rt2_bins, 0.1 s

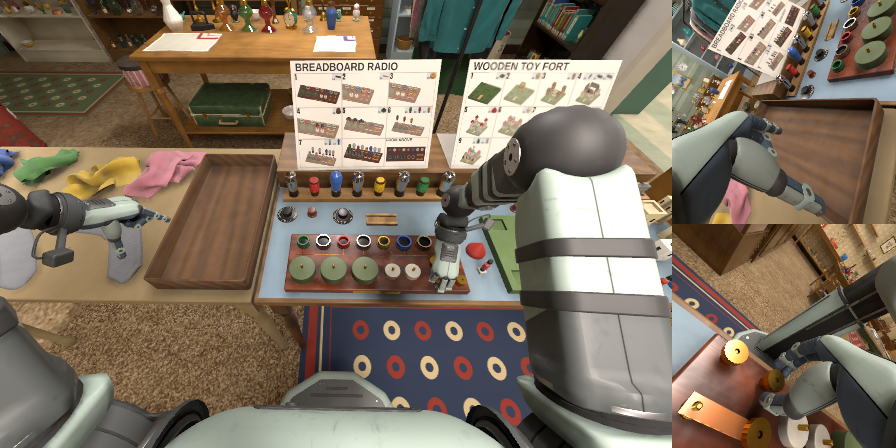R 395 -249 812, 0 0 -100, -98 19 0, 29, tips 12 18 104, 20 59 105, 6 60 105, -8 34 55. L 402 387 975, 0 0 -100, -86 50 0, 61, tips 12 11 103, 13 -89 104, 5 -36 62, -9 -34 55. Base. Camera 126 2 1397, 59 1 -80, 2 -100 0

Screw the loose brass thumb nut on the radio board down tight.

0 128 128 128 128 128 128 216 128 130 128 128 128 128 128 128 128 128 128 128 128 128 128 128 128 128 61 128 128 128 128 128 128 128 128 128 128 128 128 128 128 128
